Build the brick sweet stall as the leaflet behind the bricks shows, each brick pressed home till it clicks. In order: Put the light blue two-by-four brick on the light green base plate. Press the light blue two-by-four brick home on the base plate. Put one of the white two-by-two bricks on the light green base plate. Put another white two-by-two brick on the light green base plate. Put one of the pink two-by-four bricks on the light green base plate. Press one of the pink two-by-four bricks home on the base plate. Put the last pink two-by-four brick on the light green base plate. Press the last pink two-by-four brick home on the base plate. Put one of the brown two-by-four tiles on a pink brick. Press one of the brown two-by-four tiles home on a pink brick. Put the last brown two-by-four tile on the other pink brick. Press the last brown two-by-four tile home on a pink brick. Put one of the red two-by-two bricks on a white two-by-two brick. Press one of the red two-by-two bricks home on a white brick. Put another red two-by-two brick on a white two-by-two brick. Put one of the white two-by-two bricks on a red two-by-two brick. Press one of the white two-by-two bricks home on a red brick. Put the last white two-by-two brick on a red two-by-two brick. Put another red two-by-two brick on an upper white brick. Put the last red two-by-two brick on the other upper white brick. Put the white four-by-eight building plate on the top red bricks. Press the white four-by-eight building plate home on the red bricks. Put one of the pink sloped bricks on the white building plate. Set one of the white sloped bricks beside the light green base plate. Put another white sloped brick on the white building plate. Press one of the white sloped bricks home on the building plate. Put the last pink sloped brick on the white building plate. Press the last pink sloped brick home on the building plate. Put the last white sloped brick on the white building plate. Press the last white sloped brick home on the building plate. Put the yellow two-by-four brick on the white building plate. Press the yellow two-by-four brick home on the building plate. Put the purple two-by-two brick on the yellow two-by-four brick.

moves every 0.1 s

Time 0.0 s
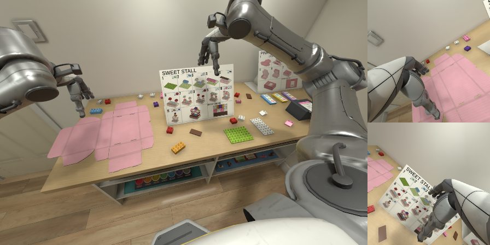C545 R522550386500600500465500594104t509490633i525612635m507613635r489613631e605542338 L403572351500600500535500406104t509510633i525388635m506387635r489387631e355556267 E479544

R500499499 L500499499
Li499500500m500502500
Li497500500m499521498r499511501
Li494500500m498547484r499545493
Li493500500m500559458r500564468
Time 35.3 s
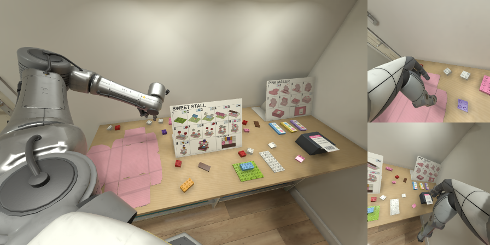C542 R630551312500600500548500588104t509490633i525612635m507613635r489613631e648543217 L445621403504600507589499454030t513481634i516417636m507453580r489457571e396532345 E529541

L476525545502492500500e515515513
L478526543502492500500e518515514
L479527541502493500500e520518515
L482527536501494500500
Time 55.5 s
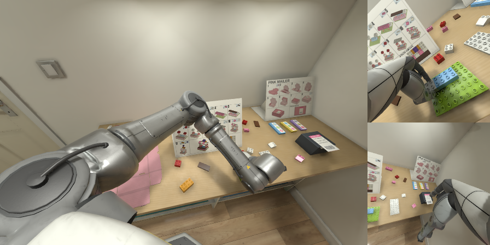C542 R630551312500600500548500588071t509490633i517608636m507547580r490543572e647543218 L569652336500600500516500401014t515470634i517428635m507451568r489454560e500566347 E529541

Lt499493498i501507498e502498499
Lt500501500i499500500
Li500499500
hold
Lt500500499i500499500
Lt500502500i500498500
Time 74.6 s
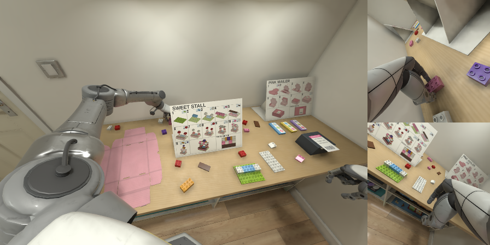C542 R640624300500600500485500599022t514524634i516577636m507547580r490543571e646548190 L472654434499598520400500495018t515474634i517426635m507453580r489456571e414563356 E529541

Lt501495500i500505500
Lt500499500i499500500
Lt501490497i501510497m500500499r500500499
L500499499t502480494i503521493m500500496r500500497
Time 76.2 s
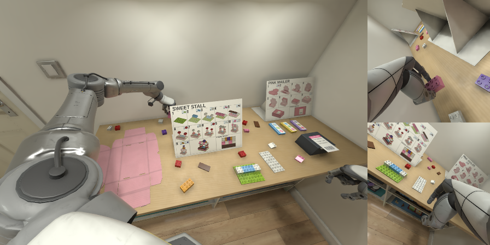C542 R640624300500600500485500599022t514524634i516577636m507547580r490543571e646549190 L472634434499598520400500495013t515470634i520429635m507452568r489454560e409552355 E529541

L503443495500501500500t504472491
L503443494t504472490e494471495
L504442492
L506442490499501500500
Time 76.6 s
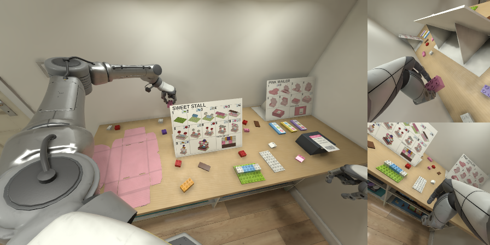C542 R640623300500600500485500599022t514524634i516577636m507547580r490543571e646548190 L474610431499598520400500496014t515470634i520429635m507452568r489454560e405539352 E529541

L508443488499502500500
L510445485499503500500e499477495
L514448481500503500500
L517450476500503500500
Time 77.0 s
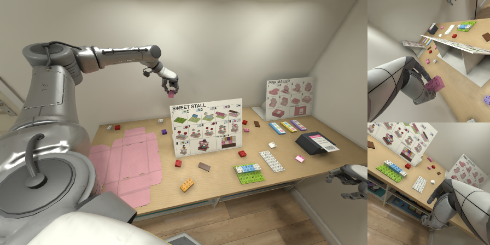C542 R640624300500600500485500599022t514524634i516577636m507547580r490543571e646548190 L479588425500598520400500500013t515470634i519429635m507452568r489454560e402529349 E529541

L521457469500504500500
L525465464499505500500
L530477459499506500500e501489497
L533487456500507500500e503491499
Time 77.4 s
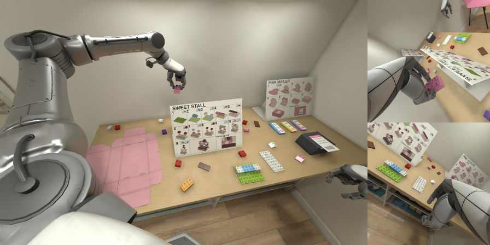C542 R640624300500600500485500599022t514524634i516577636m507547580r490543571e646548191 L490576410501598520400499507013t515470634i519429635m507452568r489454560e400523346 E529541

L534494454500508499500e504492500
L534497454499509499500
L535499454499510499500
L536501454499511500500
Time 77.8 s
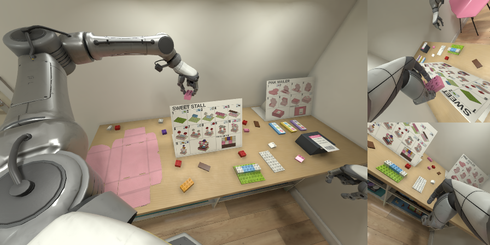C542 R640624300500600500485500599022t514524634i516577636m507547580r490543571e646548191 L505575391504598520402499520013t515470634i519429635m507452568r489454560e402521346 E529541

L537502455499512500500e519498510
L537503456499512500500e522497511
L537505457500513499500t507472490e525499512
L537506457500515499500t507472490e528502514
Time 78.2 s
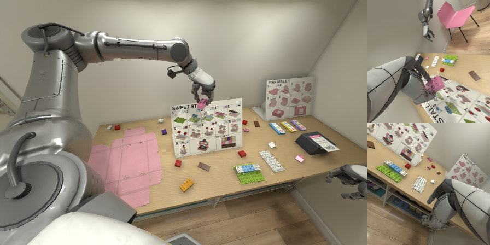C542 R640623300500600500485500599022t514524634i516577636m507547580r490543571e646548191 L520576374507598519407499537013t515470634i519429635m507452568r489454560e410519350 E529541

L538507458500516499500t507472490e533503515
L539507460499516500500t507472490e537504516
L540506460499517500500t508472490e541507516
L541504461499518499500t508472490e545505514
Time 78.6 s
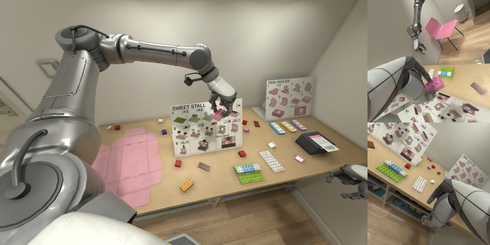C542 R640624300500600500485500599022t514524634i516577636m507547580r490543571e646548191 L537579357511598516419499558013t515470634i519429635m507452568r489454560e424520356 E529541

L542502463500519499500t508472490
L543498465500519499500t508472490
L543495467500519499500t508472490
L543492470500519500500t508472490e556507504
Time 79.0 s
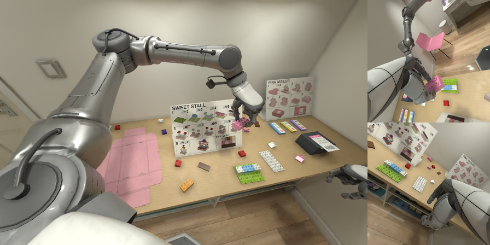C542 R640624300500600500485500599022t514524634i516577636m507547580r490543571e646548191 L555579343515598513437499578013t515470634i519429635m507452568r489454560e445523360 E529541

L542489474500520500500t508472490e558505500
L542488476499520499500t509472490e559507497
L542495477499519499500t509472490
L540505479500518499500t509472490
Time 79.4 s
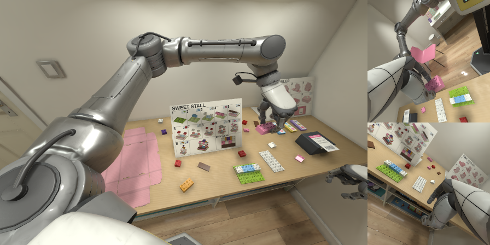C542 R640624300500600500485500599022t514524634i516577636m507547580r490543571e646548191 L574576333518598507462500592013t515470634i519429635m507452568r489454560e468525359 E529541

L535523482500516499500t509472490
L529538486500514499500t509472490e544528491
L521549489501510500500t509472490e534531492
L515552492501507499500t510472490e525532494
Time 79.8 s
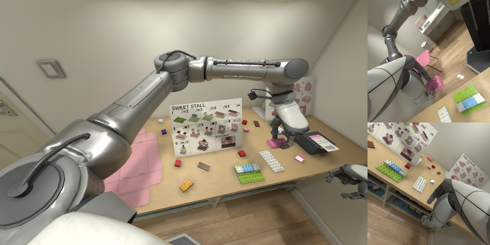C542 R640624300500600500485500599022t514524634i516577636m507547580r490543571e645548191 L585592327519598504479500598013t515470634i519429635m507452568r489454560e486536356 E529541

L509555494500505499500t510472490e519534495
L506555496500504499500t510472490
L504557496501503500500t510472490
L503556497t510472490e511534494
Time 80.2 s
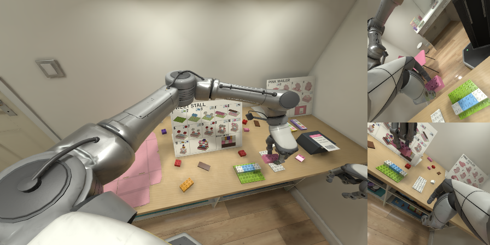C542 R640623300500600500485500599022t514524634i516577636m507547580r490543571e645548191 L589615326519598503485500599013t515470634i519429635m507452568r489454560e492549354 E529541

L502554498500501500500t510472490e511533492
L500551499500501499500t510472490e510533492
L499546498t511472490e506530493
L499539499t511472490e506525493
